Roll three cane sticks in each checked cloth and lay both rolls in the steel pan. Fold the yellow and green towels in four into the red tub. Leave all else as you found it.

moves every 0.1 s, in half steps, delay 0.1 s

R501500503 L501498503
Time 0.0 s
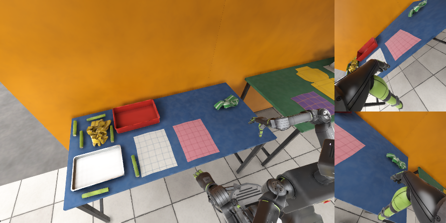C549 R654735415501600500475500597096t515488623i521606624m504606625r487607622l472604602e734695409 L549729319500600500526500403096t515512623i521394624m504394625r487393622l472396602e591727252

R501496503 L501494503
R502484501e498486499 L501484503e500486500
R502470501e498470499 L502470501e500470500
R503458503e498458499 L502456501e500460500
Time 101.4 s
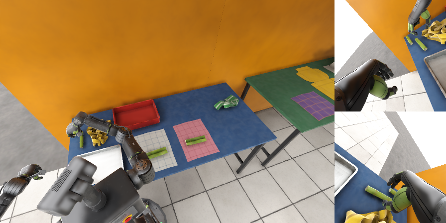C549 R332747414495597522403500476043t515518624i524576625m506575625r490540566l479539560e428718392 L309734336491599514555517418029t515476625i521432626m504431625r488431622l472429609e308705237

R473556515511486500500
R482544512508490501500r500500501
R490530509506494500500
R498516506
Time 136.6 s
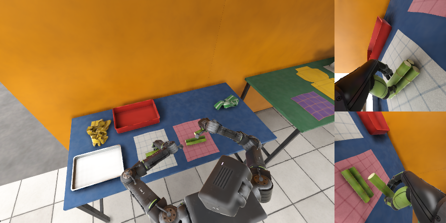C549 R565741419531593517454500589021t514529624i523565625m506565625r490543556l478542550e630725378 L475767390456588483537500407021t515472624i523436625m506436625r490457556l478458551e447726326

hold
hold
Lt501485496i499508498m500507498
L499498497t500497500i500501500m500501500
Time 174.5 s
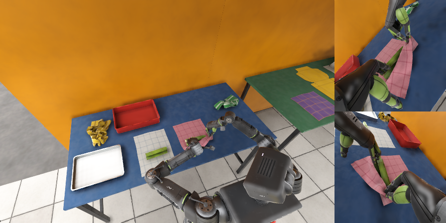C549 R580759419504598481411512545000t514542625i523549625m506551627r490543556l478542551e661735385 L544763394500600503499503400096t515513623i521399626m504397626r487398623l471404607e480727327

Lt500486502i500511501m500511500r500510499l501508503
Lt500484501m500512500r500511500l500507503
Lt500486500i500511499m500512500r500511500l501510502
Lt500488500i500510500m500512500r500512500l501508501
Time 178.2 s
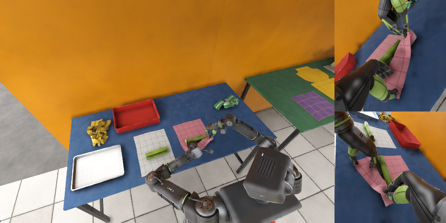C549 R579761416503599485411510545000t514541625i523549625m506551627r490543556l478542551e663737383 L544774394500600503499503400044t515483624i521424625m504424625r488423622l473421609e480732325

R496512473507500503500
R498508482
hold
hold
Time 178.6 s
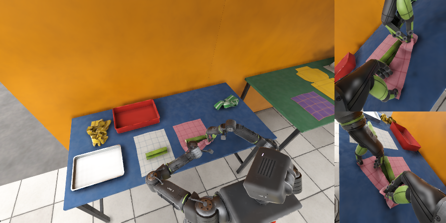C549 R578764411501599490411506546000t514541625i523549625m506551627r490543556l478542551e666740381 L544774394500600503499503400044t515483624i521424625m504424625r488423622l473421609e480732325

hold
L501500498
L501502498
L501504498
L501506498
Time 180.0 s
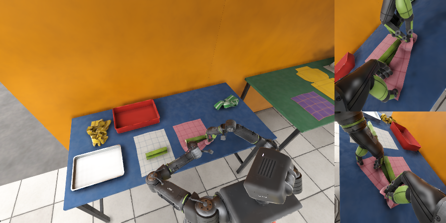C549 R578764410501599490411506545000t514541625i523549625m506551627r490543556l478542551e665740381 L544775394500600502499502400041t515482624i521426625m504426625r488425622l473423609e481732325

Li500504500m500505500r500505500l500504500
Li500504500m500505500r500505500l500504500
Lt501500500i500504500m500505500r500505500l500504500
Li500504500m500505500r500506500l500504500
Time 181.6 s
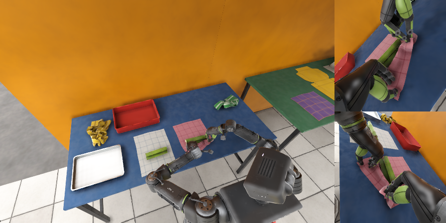C549 R578764410501599490411506545000t514541625i523549625m506551627r490543556l478542551e665740381 L544775394500600503499503400017t515482624i521448626m504452626r488452622l472448610e481732325

Lt500492500i499502499m500501499
Lt501487499i499503499m500502499
Lt501482498i499505498m500503499
Lt501484497i500504498m500502499
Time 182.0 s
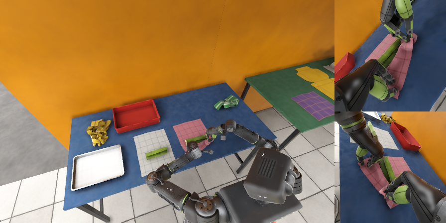C549 R578764410501599490411506545000t514541625i523549625m506551627r490543556l478542551e665740381 L544775394500600502499502400003t515473624i520454624m504455625r488452622l473451610e481732325

L498506499t501489498i500504498
hold
hold
L499506497
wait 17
L500496500t501493499i499504499m500501500
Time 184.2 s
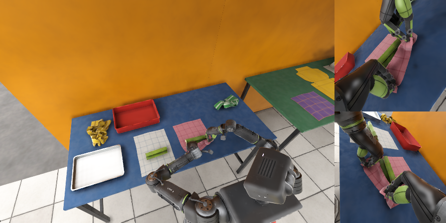C549 R578764410501599490411506545000t514541625i523549625m506551627r490543556l478542551e665740381 L544776394500600503499503400000t515466623i521456623m504456624r488452622l473451610e481733324

L499492502t501490497i499506497m500502499
L499486504t501490497i499507497
R501496498502500501500 L497482501t501490497
L500480500
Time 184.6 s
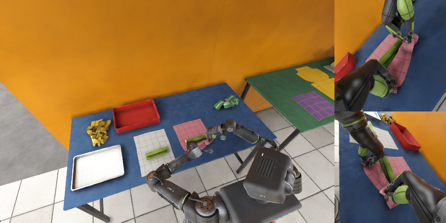C549 R578764411501599490411506545000t514541625i523549625m506551627r490543556l478542551e665740381 L544774395500600502499502400000t515464622i520455624m504457624r488452622l473451610e481732325

L500482500t502490497
L500488500
L500494500
Li500504498m501497500r500497500l500496500
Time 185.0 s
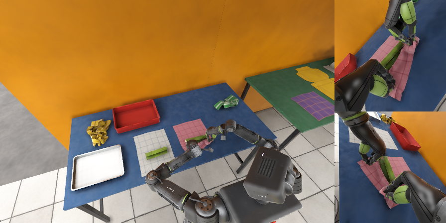C549 R578764411501600490411505546000t514541625i523549625m506551627r490543556l478542551e666740381 L544771395500600503499503400000t515464623i520455624m504457624r488452622l473451610e481731325

L501496498500502500500t502491497i500502498m500496500r500495500l499495500
L501494496500508500500t501502500i501486503m499486502r499486501l498487502
L504488495500514500500t500521503i501469504m499472505r499476502l499478503
L507484494500520500500t500531503i501464502m500465503r500468500l500468500
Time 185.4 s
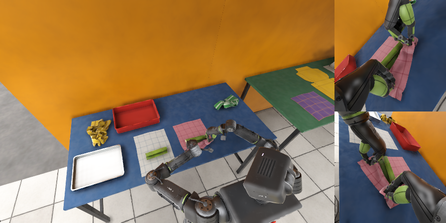C549 R578764411501600490411505546000t514541625i523549625m506551627r490543556l478542551e666740381 L544771395500600503495503400000t515463622i521448625m503448625r487444623l471442611e480730325

L507480494500526500500i499476500m501475500r501477499
L507480494500528500500i499486498m501487498l502487498
L506484496499528502500t500505499i499494498m500492498r500493499l501493498
L508488497499530502500
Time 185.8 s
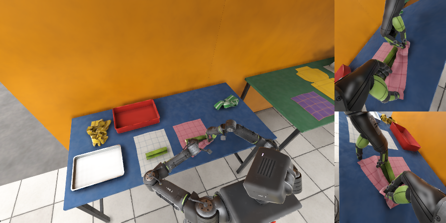C549 R578764411501600490411505546000t514541625i523549625m506551627r490543556l478542551e665740381 L546767394501600502476502403060t515492625i521416626m504418626r488417622l472414610e478727324

L508488497500528500500
L507490498500528500500i500499500m500499500
L507492498500528500500
L507494498500528500500
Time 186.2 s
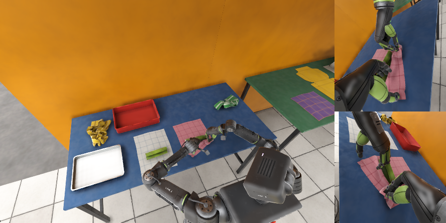C549 R578764411501600490411505546000t514541625i523549625m506551627r490543556l478542551e665740381 L547765394500600502455502411064t515493624i521414625m504413625r487413622l473414610e477724324

L507494498500528500500
L508494497500528500500
L507494498500528500500
L507496498500524500500
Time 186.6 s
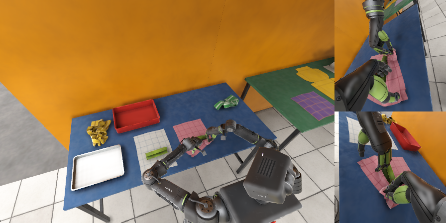C549 R578764411501600490411505546000t514541625i523549625m506551627r490543556l478542551e665740381 L549764394501600501435502424065t515493624i521413625m504413625r487413622l473414610e477723325

L504496500499520502500
L503498499499514502500
L503498499500510500500
hold
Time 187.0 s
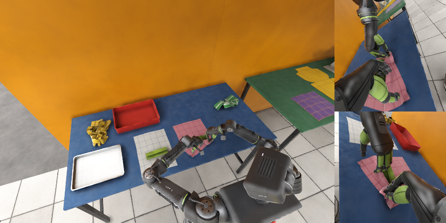C549 R578764411501600490411505546000t514541625i523549625m506551627r490543556l478542551e665740381 L550764394501600501426501432065t515493624i521413625m504413625r487413622l473414610e477722326

hold
L501504496500502500500
L503510497
L503518497500504500500
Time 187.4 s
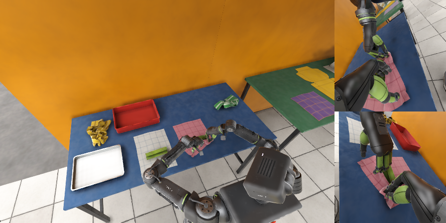C549 R578764411501600490411505546000t514541625i523549625m506551627r490543556l478542551e666740381 L550765394501600501425501433065t515493624i521413625m504413625r487413622l473414610e477722326

L504522495500508500500
L507524494500508500500
L506524496499508502500
L506520496499506502500
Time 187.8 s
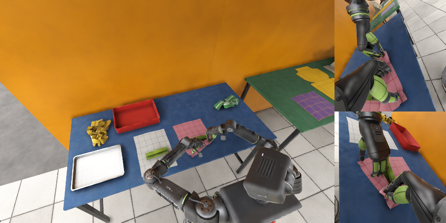C549 R578764411501600490411505546000t514541625i523549625m506551627r490543556l478542551e666740381 L551770393501600501422501437065t515493624i521413625m504413625r487413622l473414610e478725326

L503516497500506500500
L501514496e500500500
L501510496500502500500
hold
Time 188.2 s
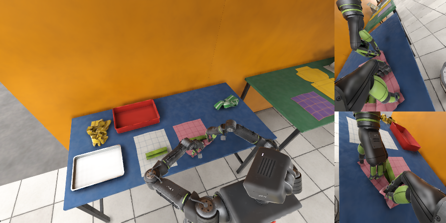C549 R578764411501600490411505546000t514541625i523549625m506551627r490543556l478542551e666740381 L551774393500600500420500440065t515493624i521413625m504413625r487413622l473414610e479726326

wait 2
L501498498
L501502498
L501504498
L501504498
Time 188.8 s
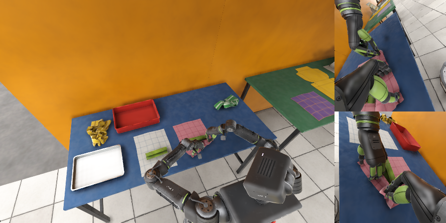C549 R578764411501600490411505546000t514541625i523549625m506551627r490543556l478542551e666740381 L551775393500600500420500440065t515493624i521413625m504413625r487413622l473414610e479726326

L501504498
L501504498
L501504498
hold
hold
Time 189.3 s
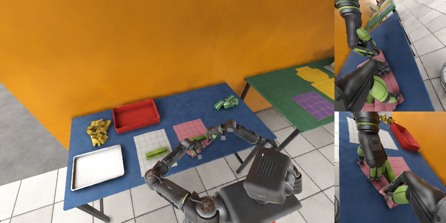C549 R578764411501600490411505546000t514541625i523549625m506551627r490543556l478542551e665740381 L552775393500600501420500440065t515493624i521413625m504414625r487413622l473414610e479727326

hold
Lt500494500i500505500m500505500r500505500l499500499
Ll499500499
Li500505500l499500499
Lt500494500i500505500m500505500r500505500l499498498
Li500505500m500505500r500505500
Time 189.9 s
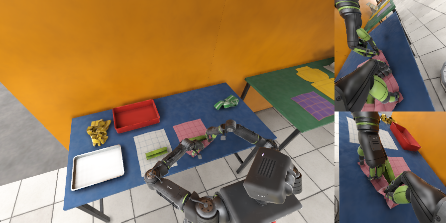C549 R578764411501600490411505546000t514541625i523549625m506551627r490543556l478542551e665740381 L552775393500600500420500440058t515491624i521418625m504418625r487417622l473417611e479727326

Lt500495500i500505500m500505500r500505500l500494498
Lt500495500i500505500m500505500r500505500l500494499
Lt500495500i500505500m500505500r500505500
Lt500495500i500505500m500505500r500506500
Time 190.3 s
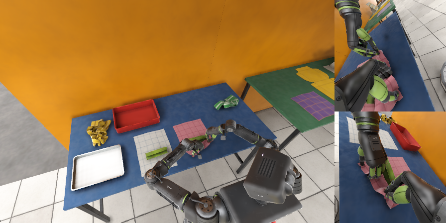C549 R578764411501600490411505546000t514541625i523549625m506551627r490543556l478542551e665740381 L552775393500600500420500440050t515488624i521423625m504423625r487423622l472411609e479727326

Lt500495500i500505500m500505500r500506500
Li500505500m500505500r500506500
Lt501495500i500505500m500505500r500506500
Lt501501500i500505500m500505500r500506500
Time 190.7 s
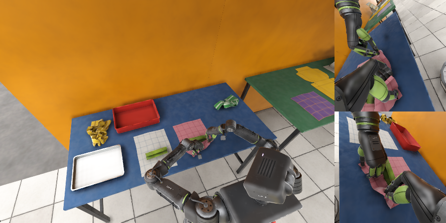C549 R578764411501600490411505546000t514541625i523549625m506551627r490543556l478542551e665740381 L552775393500600500420500440041t514485624i521428625m504430625r487430622l472410609e479727326

Li500505500m500505500r500506500
Li500505500m500505500r500506500
Li500505500m500505500r500506500
Li500505500m500505500r500506500
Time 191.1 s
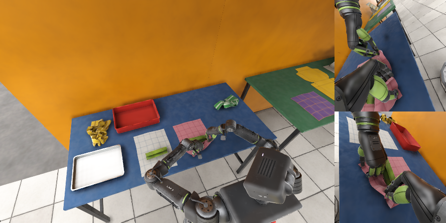C549 R578764411501600490411505546000t514541625i523549625m506551627r490543556l478542551e665740381 L552775393500600501420500440035t515485624i521434625m504436625r487438622l472410609e479727326

Li500505500m500505500r500506500
Li500505500m500505500r500506499
Li500505500m500505500r500506499
Li500505500m500505500r500506500
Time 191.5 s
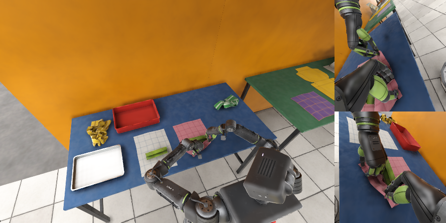C549 R578764411501600490411505546000t514541625i523549625m506551627r490543556l478542551e665740381 L552775393500600501420501440029t515485624i521440626m504442625r488445622l472410609e479727326

Li500506500m500505500r500505500
Li500506500m500505500r500505500
Li500506500m500505500
Li500506499m500505500
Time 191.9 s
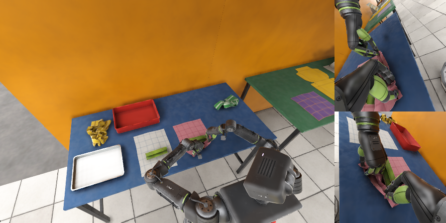C549 R578764411501600490411505546000t514541625i523549625m506551627r490543556l478542551e665740381 L552775393500600501420501440024t515485624i521445626m504447625r487451622l472410609e479727326

Li500507499m500505500
Lt500489499i500504498m500502499l500501500
Lt501478497i499508497m501503498
Lt502468492i499513494m501506496l500502501
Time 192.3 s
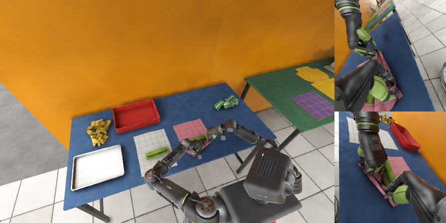C549 R578764411501600490411505546000t514541625i523549625m506551627r490543556l478542551e665740381 L552775393500600501420500440017t515484624i521452625m504453625r488453621l472410609e479727326

Lt503470491i499511494m501508496l500502501
Li499510494
L501504498m500504499l501500500
Lt503478493i499512494
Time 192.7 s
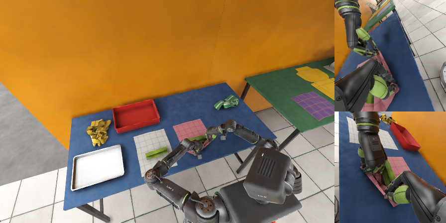C549 R578764411501600490411505546000t514541625i523549625m506551627r490543556l478542551e665740381 L551776393500600500420500440000t515469622i520456623m505457623r488453621l472412610e479727326

Ll500498499
Lt502478492
Lt503477492
hold
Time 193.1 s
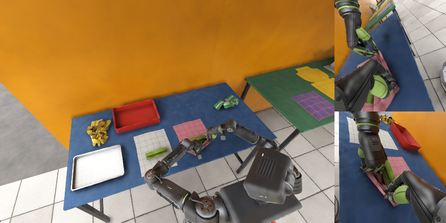C549 R578764410501600490411505546000t514541625i523549625m506551627r490543556l478542551e665740381 L552776393500600500420500440000t515468623i521455624m504457623r488453621l472413610e479727326

hold
hold
Lt503477491
hold
hold
hold
hold
hold
L501502498
hold
L501504498
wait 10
L498498499
L498496499
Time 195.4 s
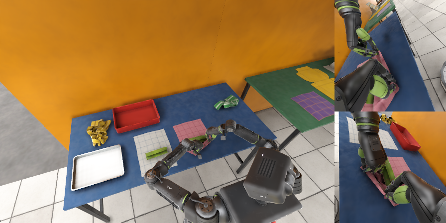C549 R578764411501600490411505546000t514541625i523549625m506551627r490543556l478542551e665740381 L552775393500600500420500440000t515468623i521455624m504457624r488453621l472413610e479727326

L496490500
L496484500
L496482500
L496482500
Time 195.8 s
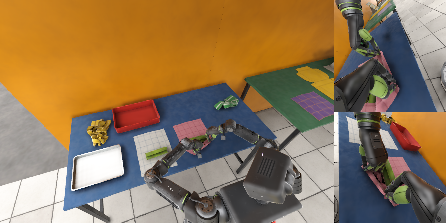C549 R578764411501600490411505546000t514541625i523549625m506551627r490543556l478542551e666740381 L551773393500600500420500440000t515468623i521455624m504457624r488453621l472413610e479726326

L496484500
L497486501
L497490501
L498492499
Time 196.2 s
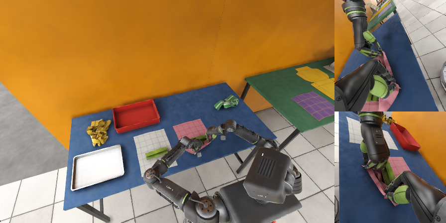C549 R578764411501600490411505546000t514541625i523549625m506551627r490543556l478542551e666740381 L550770394500600500420500440000t515468623i521455624m504457624r488453621l472413610e478724326

hold
hold
hold
R500494500 L500494500498502499500
R499492502498500499500 L499488502
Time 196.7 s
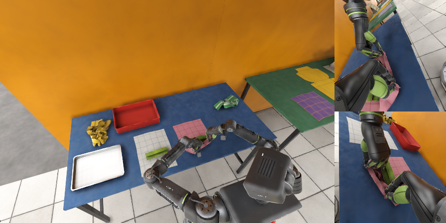C549 R578764411501600490411505546000t514541625i523549625m506551627r490543556l478542551e666740381 L550770394500600500420500440000t515468623i521455624m504457624r488453621l472413610e478724326

R500488504 L498480506498504499500
R500486506496500499500 L497476507498506499500
R499486508496500499500 L496476509498506499500
R499486508496500499500 L496476511497504501500
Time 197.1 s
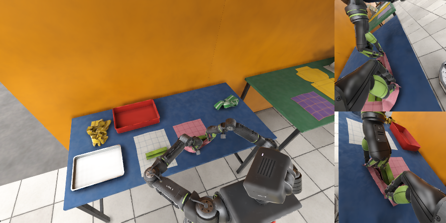C549 R578762412502599488411507545000t514541625i523549625m506551627r490543556l478542551e664739382 L549767395501600499418500443000t515468623i521455624m504457624r488453621l472413610e479723328

R499488508494500498500 L498478512497506501500
R499488508494500498500 L497478514498506499500
R498488510494500498500 L493480517496506499500
R498490510494500498500 L493482517494504498500
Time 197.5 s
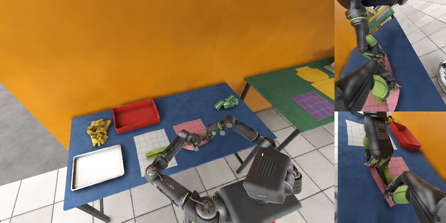C549 R578760414503599485411510545000t514541625i523549625m506551627r490543556l478542551e662737384 L548762398501600497416499446000t515468623i521455624m504457624r488453621l472412610e480721330

R498490512494500500500 L495484517493504497500
R498492512494500500500 L495484519494504498500
R498494512494500498500 L496484522494504498500
R498496512494500498500 L494488521494504500500
